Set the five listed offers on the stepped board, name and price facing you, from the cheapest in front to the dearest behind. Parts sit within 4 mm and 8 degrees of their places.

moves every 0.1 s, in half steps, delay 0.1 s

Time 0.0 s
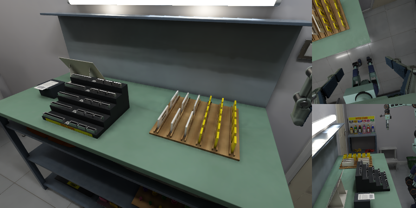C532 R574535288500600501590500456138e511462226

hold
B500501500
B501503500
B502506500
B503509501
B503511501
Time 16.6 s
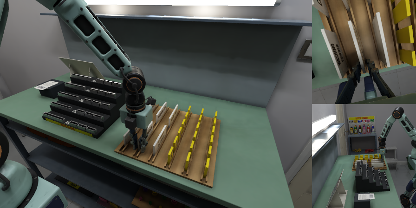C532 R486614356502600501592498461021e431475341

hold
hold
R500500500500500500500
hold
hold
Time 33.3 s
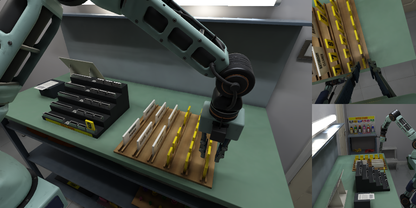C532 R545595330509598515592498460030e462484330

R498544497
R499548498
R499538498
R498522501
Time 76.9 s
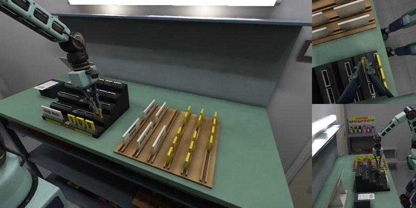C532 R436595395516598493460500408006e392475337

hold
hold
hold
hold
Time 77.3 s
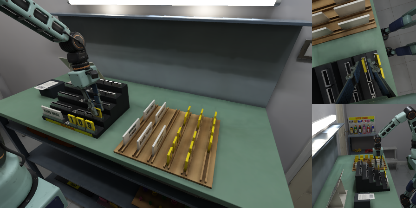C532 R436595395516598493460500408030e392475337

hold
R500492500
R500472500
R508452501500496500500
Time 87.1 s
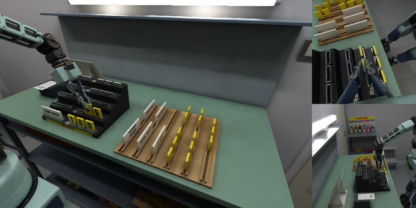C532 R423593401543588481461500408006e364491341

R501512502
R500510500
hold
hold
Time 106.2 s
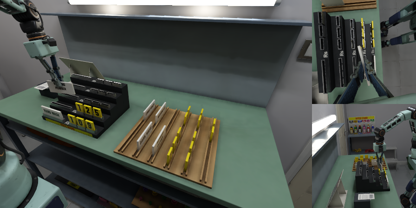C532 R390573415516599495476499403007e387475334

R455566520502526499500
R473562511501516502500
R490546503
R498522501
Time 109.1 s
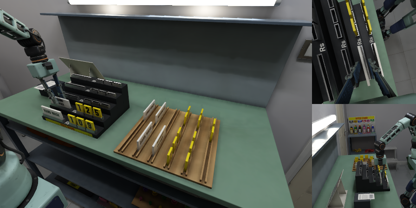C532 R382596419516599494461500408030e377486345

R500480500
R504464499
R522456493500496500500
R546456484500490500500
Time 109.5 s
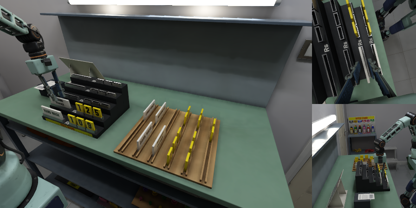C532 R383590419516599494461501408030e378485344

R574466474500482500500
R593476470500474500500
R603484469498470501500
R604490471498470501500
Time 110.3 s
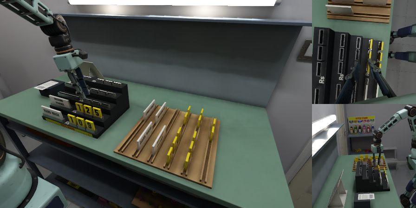C532 R423582407516599500498500400030e398470332

R607502477499470498500
R606502480499470498500
R605502481499472498500
R608504481500472500500
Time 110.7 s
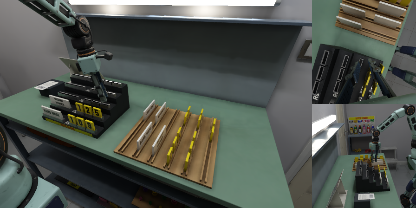C532 R447583402516599503521500402030e407468329

R606506482500470500500
R607506484500470497500
R607506484500470497500
R607506487500470500500
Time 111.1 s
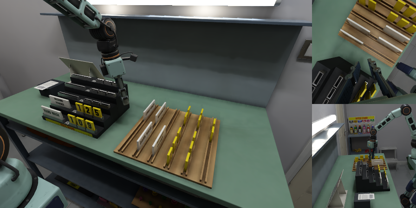C532 R471584397516599506542499409030e416468331

R608506488500470500500
R608508488502470499500
R608508488502470499500
R607508490500470497500
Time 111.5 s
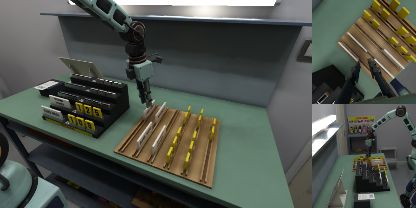C532 R495585394513599510562499421030e428472335

R608510491500470497500
R608510491500470500500e569536519
R609512493502472499500
R609512496502472499500
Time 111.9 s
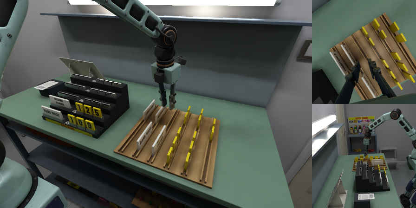C532 R519587392511599512578499437030e443479339

R607514497502470499500
R607516497502472499500
R603520498500476497500
R591522499500482497500
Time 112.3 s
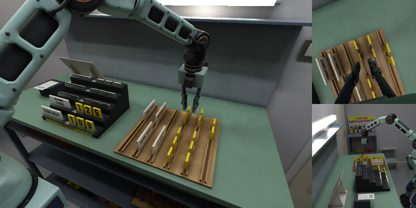C532 R542591391508599514589499455030e461491341

R557522501
R527516502503498498500
R510506503
hold
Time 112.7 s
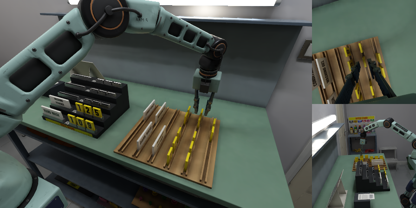C532 R553595391508599515592498461030e472502342

hold
hold
hold
R500502500
R498516501
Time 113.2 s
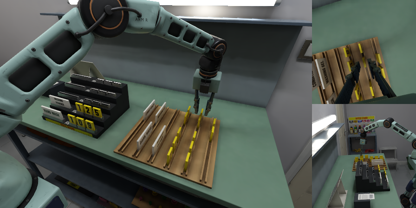C532 R553595391509598515592498461030e472502342

R498530501
R500542500
R500544500
R500536500
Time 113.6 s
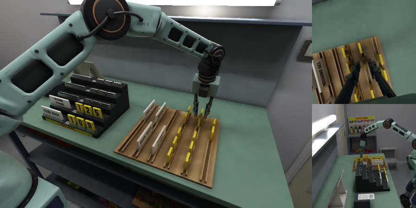C532 R553601391508598515592498461030e473503342

R500524500
R500510500
R500502500
hold
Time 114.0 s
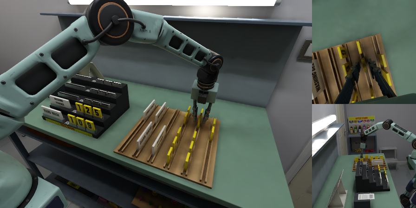C532 R553607391509598515592498461030e474506343

R500500500500500500470
hold
hold
hold
hold
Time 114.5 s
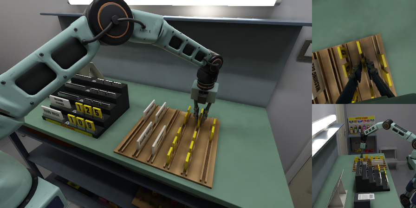C532 R553607391509598515592498461011e474506343

hold
R500496500
R500480500
R498460501
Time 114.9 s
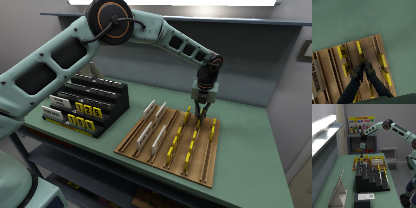C532 R553607391509598515592498461006e474505343

R487438503500508500500
R470426504498516501500
R449424507498526501500
R432434511498532501500
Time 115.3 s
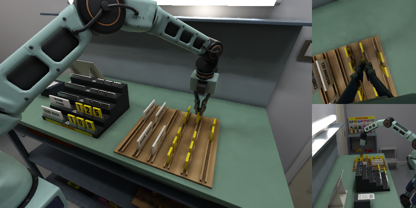C532 R550594392510598515589498455006e469499342

R422444511498536501500
R416450510498536501500
R412456511498536501500e418454503
R409460514498536501500
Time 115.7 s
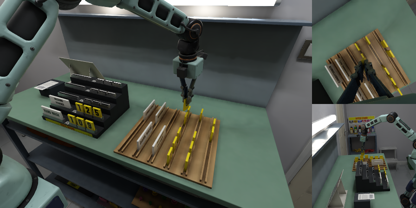C532 R534581394513598512575498434006e453485342

R407464515498536501500
R407468512498536501500
R406472513500538503500
R406474513498538501500
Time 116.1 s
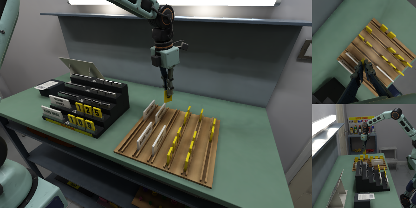C532 R513573397516598508554499416006e436477340

R406476513498536501500
R406478513498536501500
R406482513500536500500
R403484513500538500500
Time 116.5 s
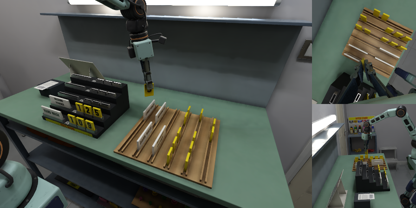C532 R493567400517598504528499404006e423472336

R403488513498538501500
R403492513500536503500
R404500515500536500500
R403506513500538500500
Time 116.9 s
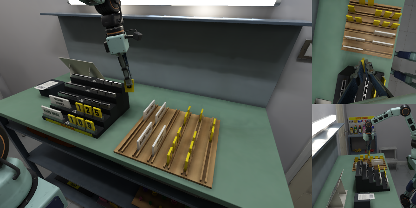C532 R471565403517598499501499400006e414469333

R406516513500536500500
R410528512501536502500
R423548510501532502500e463514521
R442562508500528500500
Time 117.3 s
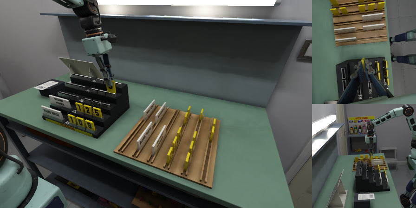C532 R450568406517598495473500404006e406470333

R467558506500516500500
R487546503501506502500
R497524500
hold
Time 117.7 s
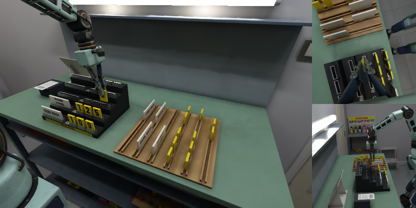C532 R442580408516598493460500408006e401473339

hold
R500500500
hold
R500506500
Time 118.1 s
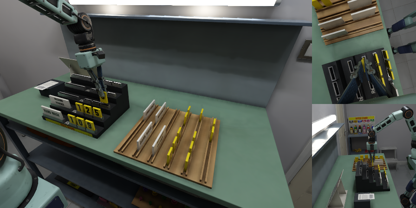C532 R442581408516599493460500408006e401473339

R500510500
R500512500
R500510500
R500510500
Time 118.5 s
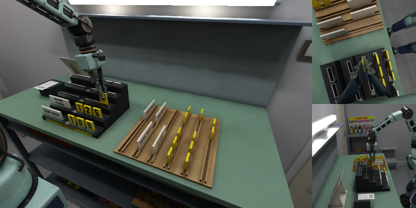C532 R442583408516598493460500408006e401474340

R500510500
R500512500
R499512498
R499512498
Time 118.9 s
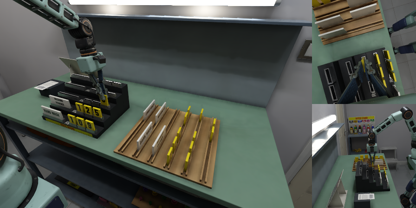C532 R442586408516599493460500408006e401475341

R500510500
R501508502
R500504500
hold
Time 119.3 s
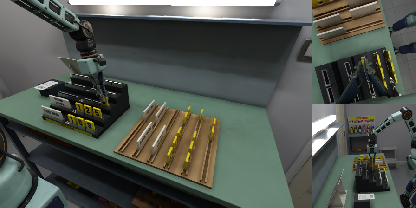C532 R442587408516598493460500408006e400475342

hold
R500500500500500500523
hold
hold
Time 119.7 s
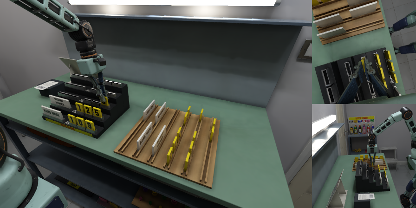C532 R442588408516598494460501408008e400475341

hold
hold
hold
R500490500
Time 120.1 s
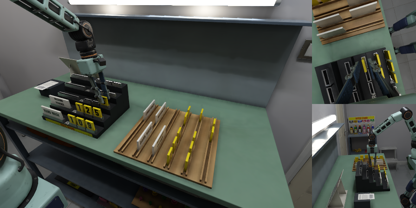C532 R442588408516598494460501408030e400475341

R500472500
R508452497500496500500
R519438492500488500500
R536440484498478501500
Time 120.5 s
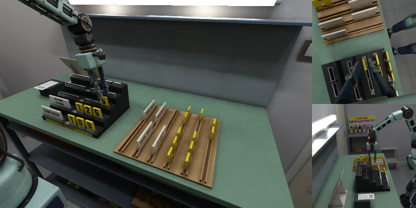C532 R443580407516598494463501407030e401473338

R551452477498470501500
R564466475500466500500
R569478471500464500500
R572488468500462500500
